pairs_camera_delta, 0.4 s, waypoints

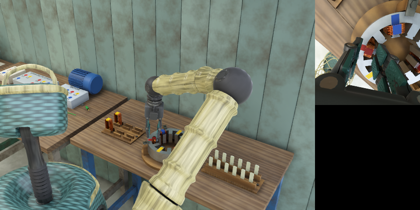R -19 121 1577, -4 87 50, 100 6 -2, 31. Camera 1007, -1 -87 -50

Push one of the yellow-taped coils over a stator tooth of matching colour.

position x=-112 y=-59 z=+65 rotation rx=+0.2 ry=-23.6 rz=-15.1
